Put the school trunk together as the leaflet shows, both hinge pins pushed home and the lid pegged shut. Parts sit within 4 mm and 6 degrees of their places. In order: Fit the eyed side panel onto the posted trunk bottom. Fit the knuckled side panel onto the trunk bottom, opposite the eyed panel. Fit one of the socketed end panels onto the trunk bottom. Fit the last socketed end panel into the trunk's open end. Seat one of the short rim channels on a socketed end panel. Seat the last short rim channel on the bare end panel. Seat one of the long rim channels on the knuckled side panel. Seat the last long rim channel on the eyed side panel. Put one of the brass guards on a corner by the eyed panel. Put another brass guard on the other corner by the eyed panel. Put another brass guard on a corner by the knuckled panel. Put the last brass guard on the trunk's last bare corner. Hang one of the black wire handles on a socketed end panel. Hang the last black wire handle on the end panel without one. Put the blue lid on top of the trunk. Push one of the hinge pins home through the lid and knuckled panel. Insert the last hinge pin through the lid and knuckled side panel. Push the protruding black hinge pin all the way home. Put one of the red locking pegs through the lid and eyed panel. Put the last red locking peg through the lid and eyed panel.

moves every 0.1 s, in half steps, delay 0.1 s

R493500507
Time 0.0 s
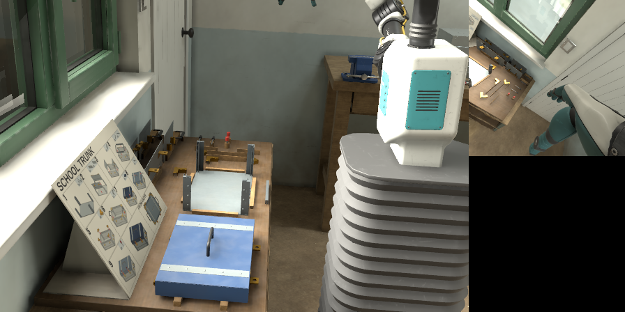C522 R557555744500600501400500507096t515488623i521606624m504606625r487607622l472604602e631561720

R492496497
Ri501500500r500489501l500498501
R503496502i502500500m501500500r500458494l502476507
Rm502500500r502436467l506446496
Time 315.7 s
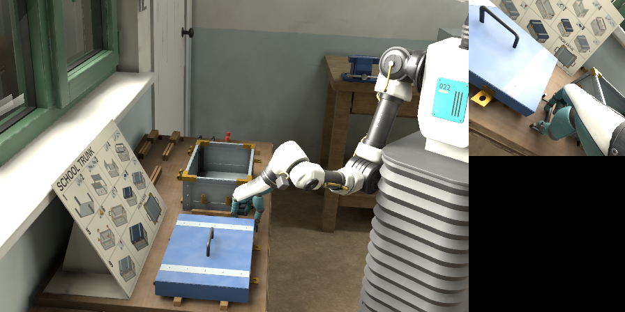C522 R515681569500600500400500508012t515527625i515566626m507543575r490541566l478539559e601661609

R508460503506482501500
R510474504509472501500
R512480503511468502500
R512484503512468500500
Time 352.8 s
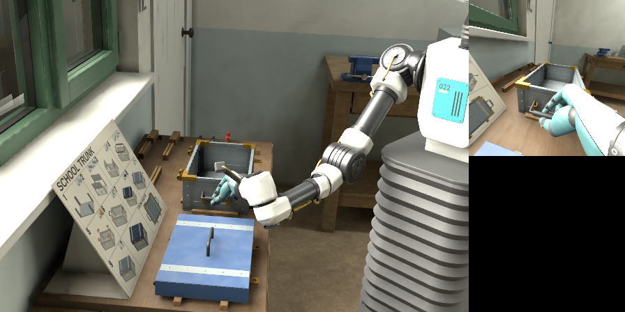C522 R494670578445578530512472595000t515535624i516555625m506544565r490538559l479538554e580642587

R503506499
R503502499
R503500495
R501494491l500499501
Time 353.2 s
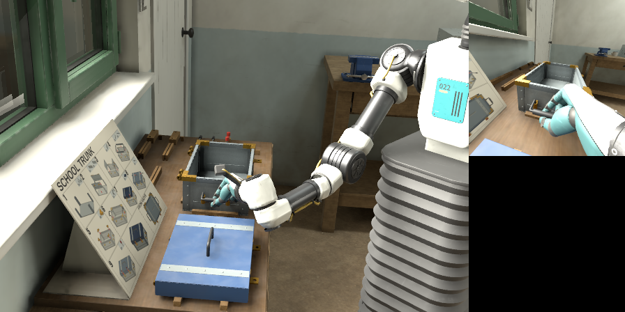C522 R494672578445578530512472595000t516541623i517551624m506544565r490538559l479538554e580642586

hold
R501492494r499500500
hold
hold
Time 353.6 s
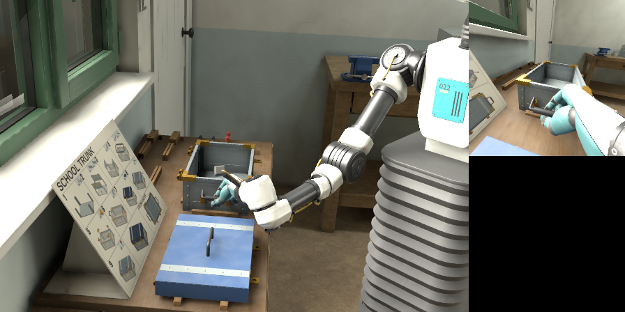C522 R493672577445578530512472595000t515541623i517551624m506544565r490538559l479537554e580641586

R503496499
hold
hold
hold
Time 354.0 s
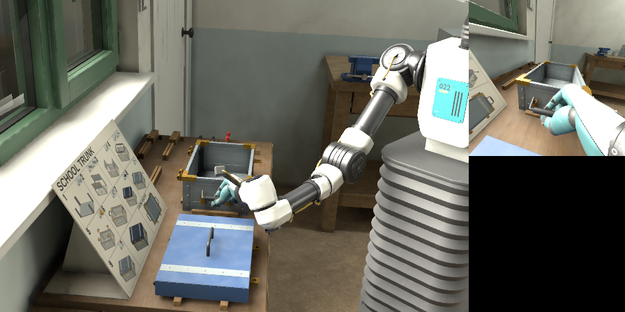C522 R494672577445578530512472595000t515541623i517551624m506544565r490538559l479538555e580641586

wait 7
R502496501
R502494501
R502494504
hold
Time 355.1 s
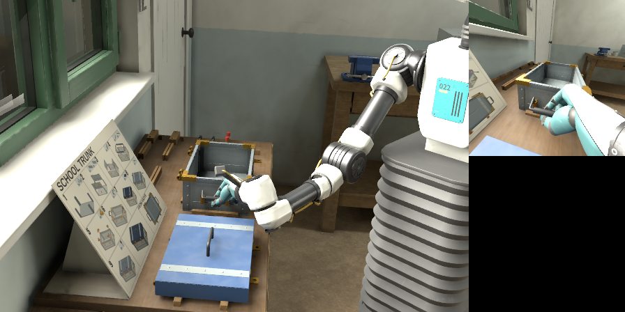C522 R494672577445578530512472595000t515541623i517551624m506544565r490538559l479538555e580642586

hold
R503496502r501500499
R502494504
hold
